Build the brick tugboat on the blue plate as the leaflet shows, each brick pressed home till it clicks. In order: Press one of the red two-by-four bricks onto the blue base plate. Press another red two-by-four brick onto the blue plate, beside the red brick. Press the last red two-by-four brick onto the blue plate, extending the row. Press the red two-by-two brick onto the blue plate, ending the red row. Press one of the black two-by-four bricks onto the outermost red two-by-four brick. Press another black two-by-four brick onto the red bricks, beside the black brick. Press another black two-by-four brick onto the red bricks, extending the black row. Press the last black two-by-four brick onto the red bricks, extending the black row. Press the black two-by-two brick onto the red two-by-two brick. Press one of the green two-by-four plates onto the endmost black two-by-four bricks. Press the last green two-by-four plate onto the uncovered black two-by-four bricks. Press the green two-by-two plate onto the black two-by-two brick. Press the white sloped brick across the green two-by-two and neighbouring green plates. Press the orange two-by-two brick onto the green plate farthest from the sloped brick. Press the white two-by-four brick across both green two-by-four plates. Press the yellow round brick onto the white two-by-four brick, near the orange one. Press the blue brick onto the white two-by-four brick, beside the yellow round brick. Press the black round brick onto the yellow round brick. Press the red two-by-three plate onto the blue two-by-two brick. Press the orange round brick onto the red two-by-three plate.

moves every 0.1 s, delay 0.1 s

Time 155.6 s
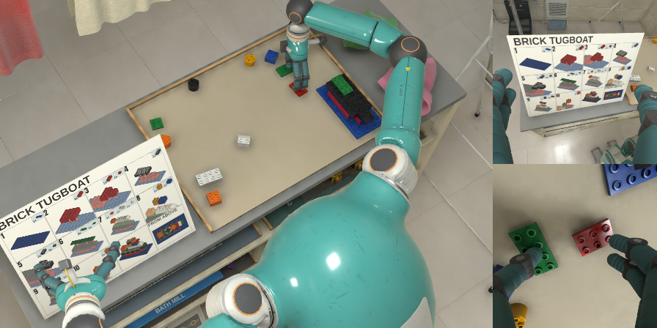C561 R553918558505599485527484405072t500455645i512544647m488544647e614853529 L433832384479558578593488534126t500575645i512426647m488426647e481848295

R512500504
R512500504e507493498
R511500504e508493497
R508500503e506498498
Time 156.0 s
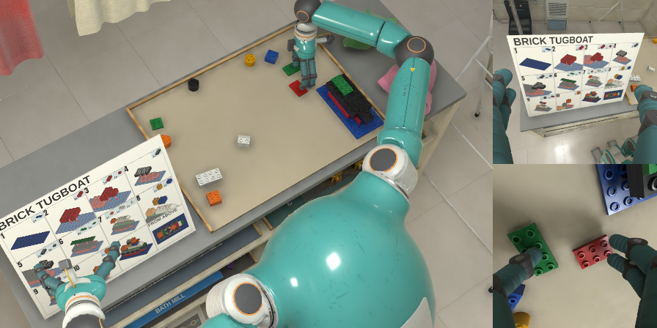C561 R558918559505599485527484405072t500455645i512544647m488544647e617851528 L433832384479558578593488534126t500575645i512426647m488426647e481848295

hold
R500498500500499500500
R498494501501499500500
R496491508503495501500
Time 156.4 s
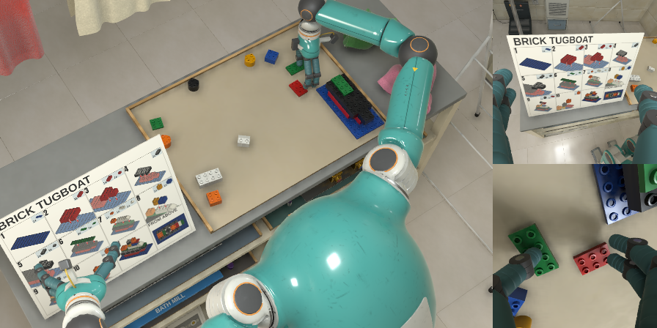C561 R560917560505599485528484405072t500455645i512544647m488544647e619851528 L433832384479558578593488534126t500575645i512426647m488426647e481848295

R494491515506489503500
R493497520508485504500
R492505522509484504500t500504496i500496495m500496495
R494511516507488503500t500509491i500488484m500488484
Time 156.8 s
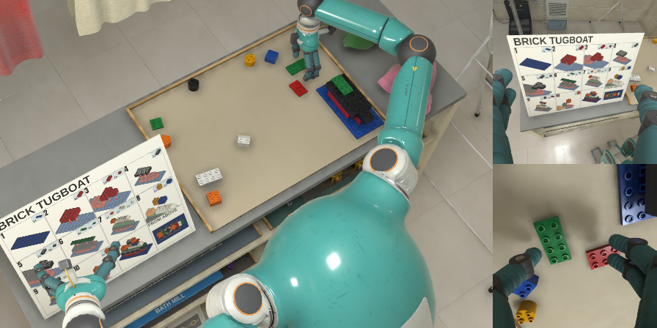C561 R558915566503600493541492409072t500455645i512544647m488544647e617850528 L433832384479558578593488534126t500575645i512426647m488426647e481848295

R497512508504494502500t500511486i500489485m500489485
R500508503t500510488i500491490m500492490
Ri500497497
R500500500t500502501i500501500m500501500
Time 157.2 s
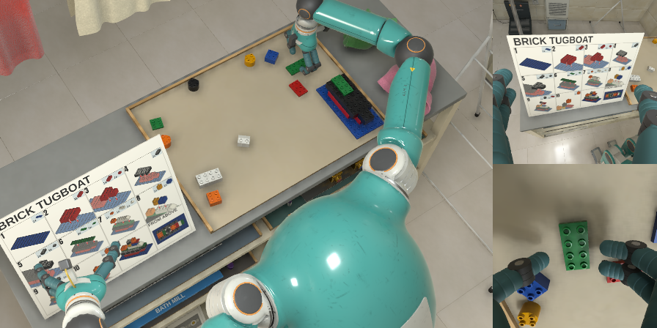C561 R556919570500600500552499414047t500467633i512531632m488531631e617852528 L433832384479558578593488534126t500575645i512426647m488426647e481848295

Rt500497505i500498499m500498499
Rt500496502i500499500m500499500
Rt500499498i500499499
R500501500500499500500t500502496i500498499m500498499
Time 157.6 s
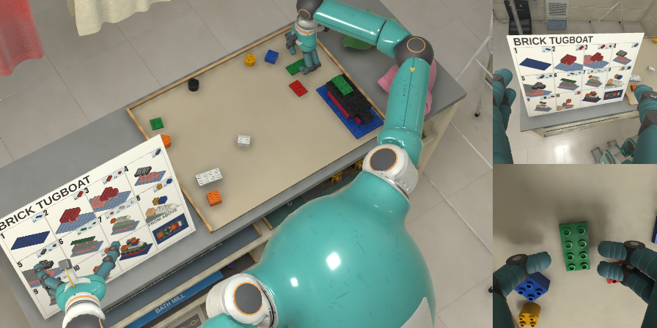C561 R556919570500600500551500414046t500467634i512529631m488529631e617852528 L433832384479558578593488534126t500575645i512426647m488426647e481848295

R499504500500497500500t500500498i500499500m500499500
R499509499500495501500t500502498i500498499m500498499
R499512499t500504498i500497499m500496499
R500512500500499500500t500502499i500497500m500497500
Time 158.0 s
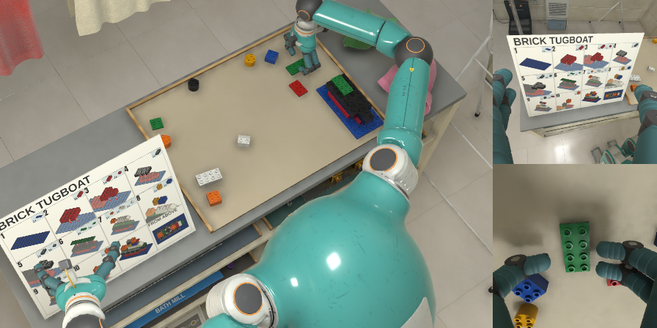C561 R556921570500600500555500417043t500468630i512528630m488528630e617854528 L433832384479558578593488534126t500575645i512426647m488426647e481848295

R500510500t500506500i500496501m500496501
R499507500i500496501m500496501
Ri500495500m500496500
R500501500t500503500i500495500m500495500
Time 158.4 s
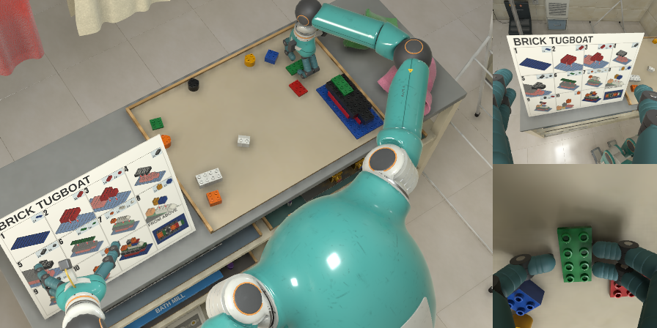C561 R556925570500600500556500417034t500473629i512524631m488524631e616855528 L433832384479558578593488534126t500575645i512426647m488426647e481848295

Rt500503500i500501500m500501500
Rt500504500i500502500m500502500
Rt500501500
Rt500500499i500497499m500497499
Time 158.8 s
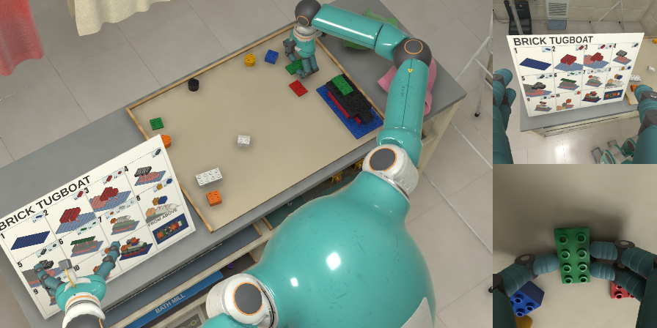C561 R556925570500600500556500417028t500477630i512522631m488522631e616855528 L433832384479558578593488534126t500575645i512426647m488426647e481848295

R501499500t500501498i500495499m500495499
R500493500
R500484500500501500500
R502473498500508500500t500503499i500497499
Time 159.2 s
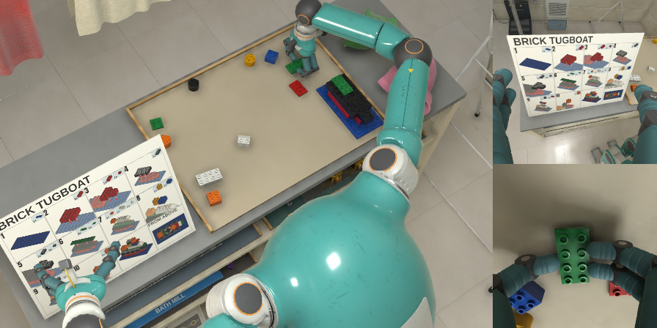C561 R556923570500600500555500417026t500477629i512520630m488520630e616854528 L433832384479558578593488534126t500575645i512426647m488426647e481848295

R507467494500516500500t500504499m500497499
R515469487500524500500i500496499e520480493
R521476480500530500500t500505498m500496499e526479489
R527485476499533500500t500506498i500495499m500495499
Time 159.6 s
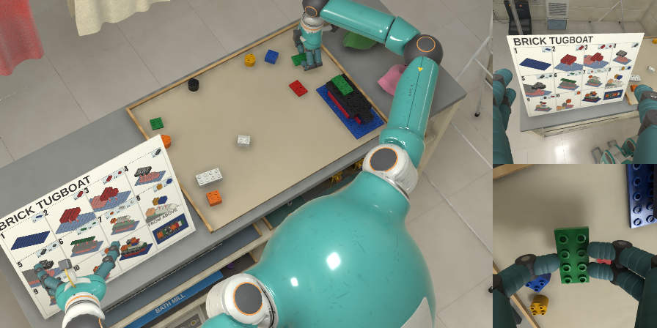C561 R560910566500600501531501405025t500477629i512519630m488520630e621848526 L433832384479558578593488534126t500575645i512426647m488426647e481848295

R529494473499533500500
R530496473499533500500t500507497i500494498
R531498472499532499500m500495498
R531499472499532499500
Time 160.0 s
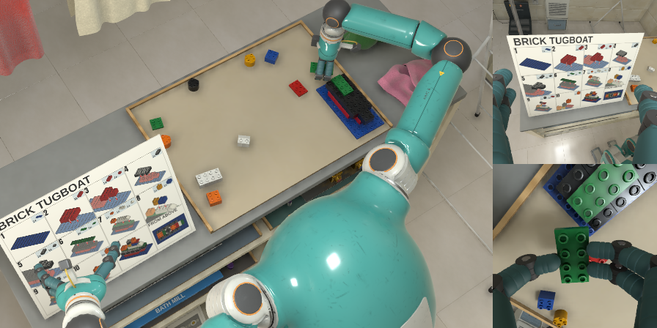C561 R572907554500600501482501402025t500477630i512519631m488519631e635841519 L433832384479558578593488534126t500575645i512426647m488426647e481848295

R530499472499532500500
R530499473499533500500
R530499473499532500500
R528500475499530500500
